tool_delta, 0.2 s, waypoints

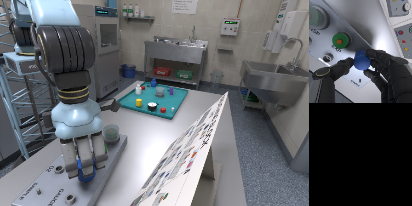R -161 339 340, 0 100 1, 49 0 -87, 40, tips 0 -29 175, 30 22 176, 0 35 178, -30 20 176. Base. Camera 439, 3 43 90, 100 -6 0

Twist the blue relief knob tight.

R501502500500499551485t500514496i500501500m500487498r500501500 B500500500
